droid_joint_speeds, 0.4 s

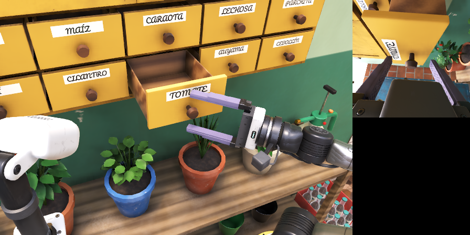R joints -32 -59 21 131 108 16 -16, 197 196 1296, 68 73 3, 0 4 -100, 78. Camera -232 421 1662, 72 -31 -62, -38 -93 2

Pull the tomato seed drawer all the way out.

[0.05, -0.32, -0.09, 0.24, 0.01, -0.01, 0.06, 0.00]
